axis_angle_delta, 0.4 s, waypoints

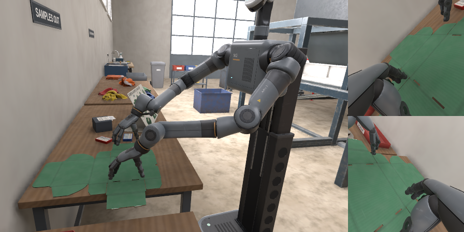R 657 -158 94, 3 0 -100, 94 34 3, 96, tips 17 -13 122, 29 106 123, 6 107 125, -18 107 121. L 685 108 60, 1 0 -100, -94 35 -1, 96, tips 17 13 122, 29 -105 124, 6 -108 124, -18 -107 121. Base. Camera 763 912 563, -30 -91 -30, -95 30 4

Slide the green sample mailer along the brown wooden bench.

right position: 0.4 0.5 -0.2; rotation: -0.80 0.49 -0.34 0.5; thumb: 0.0 0.0 0.0; index: 0.0 -0.1 0.1; middle: 0.0 0.0 0.0; ring: 0.0 0.0 0.0
left position: 0.3 0.3 -0.4; rotation: -0.16 0.29 -0.94 0.8; thumb: 0.0 0.0 0.0; index: 0.0 -0.1 -0.1; middle: 0.0 0.0 0.0; ring: 0.0 0.0 0.0
base: -3.4 0.1 -5.3
